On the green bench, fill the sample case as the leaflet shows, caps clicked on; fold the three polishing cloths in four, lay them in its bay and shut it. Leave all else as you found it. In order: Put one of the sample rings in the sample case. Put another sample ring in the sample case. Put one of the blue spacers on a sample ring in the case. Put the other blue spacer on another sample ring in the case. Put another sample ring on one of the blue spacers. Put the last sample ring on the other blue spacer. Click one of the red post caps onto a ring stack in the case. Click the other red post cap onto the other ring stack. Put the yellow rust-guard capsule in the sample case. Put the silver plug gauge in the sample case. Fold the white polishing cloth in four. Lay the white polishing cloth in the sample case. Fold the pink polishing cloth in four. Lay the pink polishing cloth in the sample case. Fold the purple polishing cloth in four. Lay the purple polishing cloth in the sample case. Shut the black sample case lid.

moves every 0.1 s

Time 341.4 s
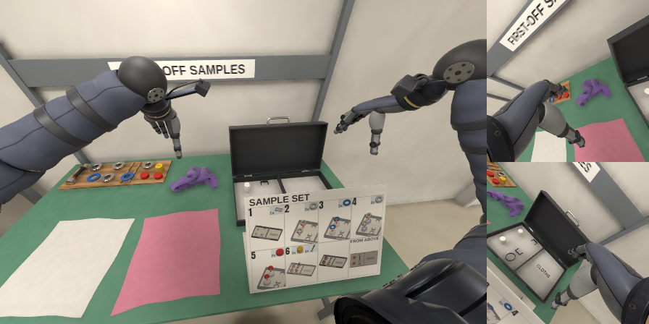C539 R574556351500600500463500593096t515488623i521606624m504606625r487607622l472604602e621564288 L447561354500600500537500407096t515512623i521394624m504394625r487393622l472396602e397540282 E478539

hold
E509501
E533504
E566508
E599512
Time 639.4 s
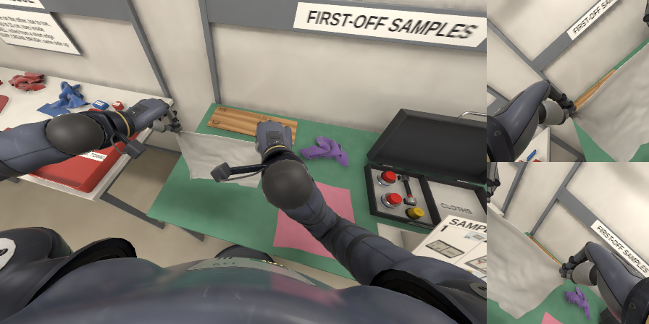C557 R508583323500591542500458591000t516545625i525547625m506550627r490543556l478542551e554616277 L445584340519591538458542420000t516455624i524451625m507452624r490457556l478458551e359545258 E506557

hold
hold
hold
hold
hold
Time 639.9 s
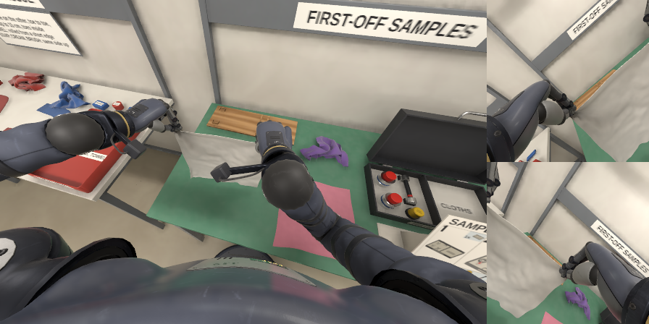C557 R508583323500591542500458591000t516545625i525547625m506550627r490543556l478542551e554616277 L445584340519591538458542420000t516455624i524451625m507452624r490457556l478458551e359545258 E506557

hold
hold
hold
R501505502 L500505502
R501511504 L501510504
R502516507 L502515506
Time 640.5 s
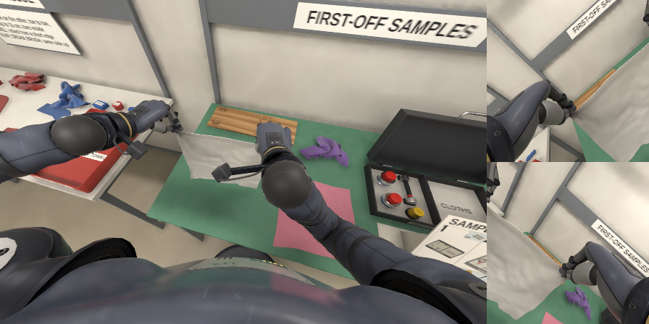C557 R508586324500591542500458591000t516545625i525547625m506550627r490543556l478542551e556617275 L446586341520591538458542420000t516455624i524451625m507452624r490457556l478458551e359545259 E506557

R503519509 L502519508
R504521511 L503522511
R504523513 L504523514
R505522516 L504522517
R505521519 L505521518
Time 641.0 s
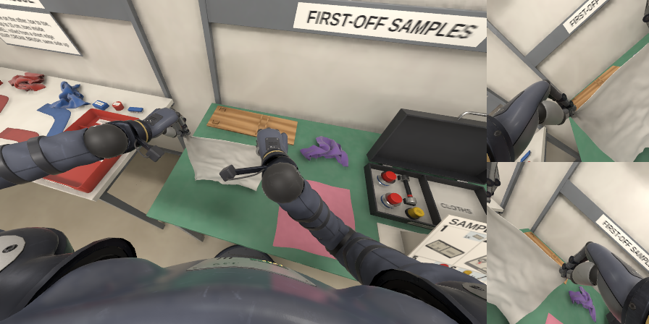C557 R510597331501591542500458591000t516545625i525547625m506550627r490543556l478542551e564619267 L447597347520591537458542420000t516455624i524451625m507452624r490457556l478458551e361551266 E506557

R506519520 L505519520e508512520
R507518521 L505518521
R507517521 L506516521
R506517521e512497500 L506517521
R506516522 L506516521
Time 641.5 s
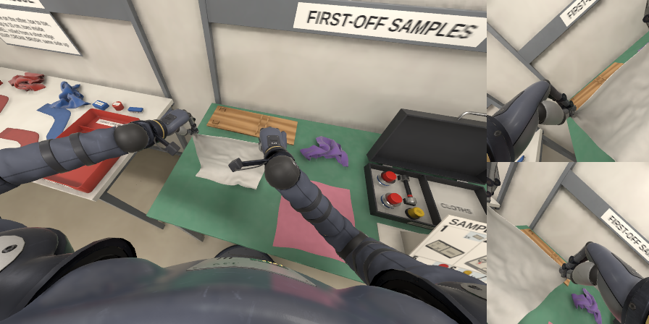C557 R513606341501591542500458591000t516545625i525547625m506550627r490543556l478542551e571619265 L450606357520591537458542420000t516455624i524451625m507452624r490457556l478458551e365558276 E506557

R506516522 L506517521
R506517521 L506517521
R506518521 L505517521
R507518521 L505518520
R507518521 L506518520
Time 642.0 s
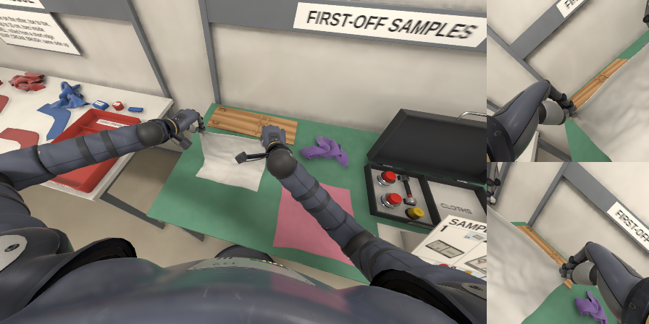C557 R516617353500591542500458591000t516545625i525547625m506550627r490543556l478542551e574618265 L453617370520591537458542420000t516455624i524451625m507452624r490457556l478458551e371566285 E506557

R506517521 L506518521
R506517521 L505518521
R506518520 L505518520
R506518519 L505517519
R505515518e502497506 L505515517e513507513
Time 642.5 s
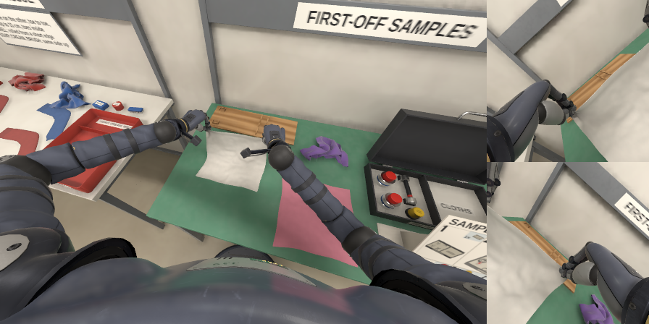C557 R519627364500591542500458591000t516545625i525547625m506550627r490543556l478542551e574617267 L457627381519591537458542420000t516455624i524451625m507452624r490457556l478458551e379573292 E506557

R504513515 L504513515
R504510511 L503509512
R502507508 L502507508
R501502504
hold
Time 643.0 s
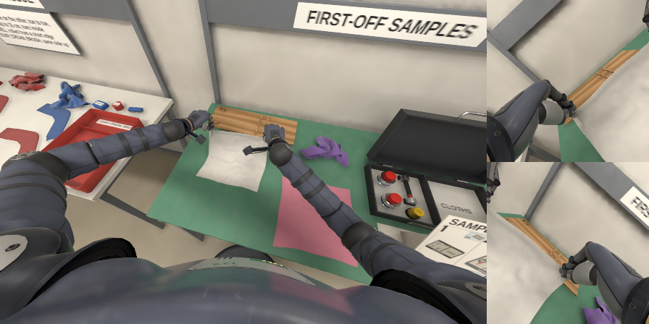C557 R520632370500591542500458591000t516545625i525547625m506550627r490543556l478542551e574616269 L458632387519591537458542420000t516455624i524451625m507452624r490457556l478458551e383575296 E506557

L500499500
hold
hold
hold
hold
L500499500
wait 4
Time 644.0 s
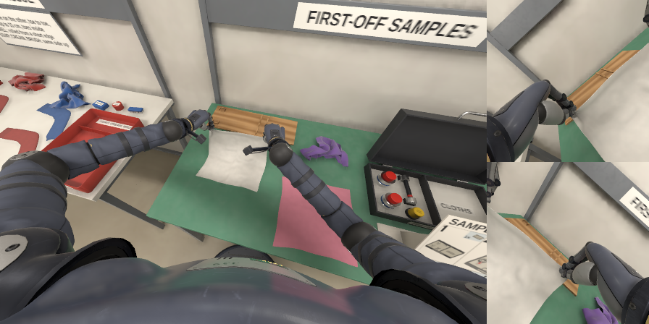C557 R520631370500591542500458591000t516545625i525547625m506550627r490543556l478542551e574616269 L458631387519591538458542420000t516455624i524451625m507452624r490457556l478458551e383575296 E506557

R499501495 L498501495
R497502489501500500500 L497501490
R496503483 L495502484501500500500
R495504480501500500500 L494504480
R494505477502500500500 L493506477501500499500
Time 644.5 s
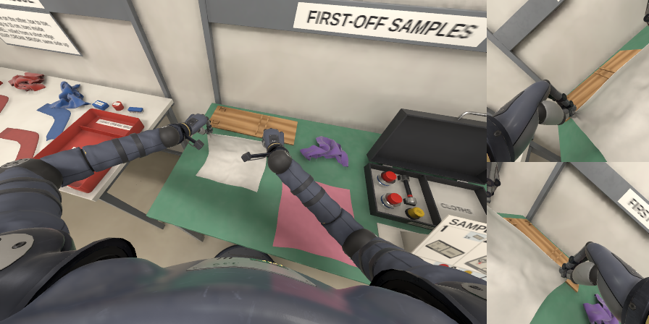C557 R519633364500590543500457590000t516545625i525547625m506550627r490543556l478542551e574618264 L456633381519590538458543420000t516455624i524451625m507452624r490457556l478458551e380576291 E506557

R493507475 L493507476502500499500
R493509475502500500500e502506480 L493509475502500499500
R494511476502501500500e502505480 L493511475502500499500
R494513476502500500500 L494513476502500499500
R494514476503500500500 L494514477502500499500
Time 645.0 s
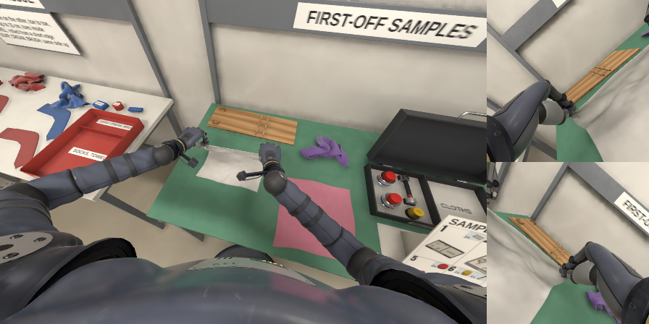C557 R516637352500589547500453589000t516545625i525547625m506550627r490543556l478542551e575622253 L453637369521589541459546421000t516455624i524451625m507452624r490457556l478458551e375582279 E506557

R494515477503500500500 L494515478503500498500
R494516479502500500500 L494517479
R494518480503500500500 L495518480502500499500
R495519480503500500500 L495518481503500499500e501515475
R495519480503500500500 L495519481503500498500e503517473
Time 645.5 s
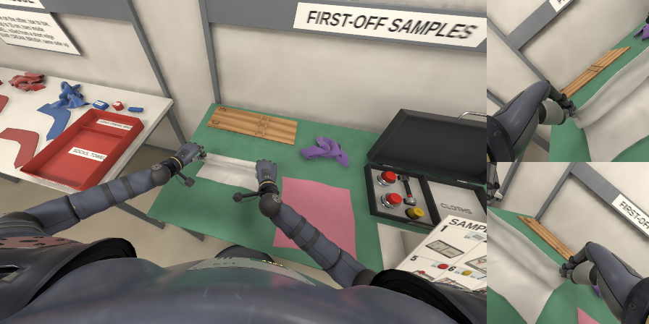C557 R512647339500586552500448586000t516545625i525547625m506550627r490543556l478542551e574624240 L450647357523586546461551424000t516455624i524451625m507452624r490457556l478458551e374589265 E506557

R495519481503500500500 L495519482503500498500
R495521482503500500500e499500484 L496521482503500499500
R496521483503500500500 L496521484503500499500
R497519486 L496519487502500499500
R497517488501500500500 L496517489502500499500
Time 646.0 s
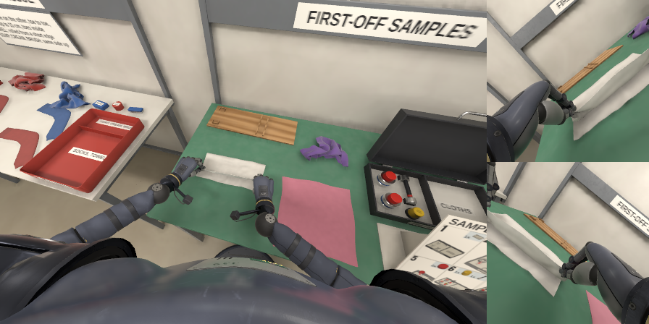C557 R510657331500583556500444583000t516545625i525547625m506550627r490543556l478542551e573624232 L448656349526583549462556426000t516455624i524451625m507452624r490457556l478458551e381601248 E506557

R498513492502500500500 L498513492
R499509494 L498511494
R500504497 L499505498
R500502500
hold
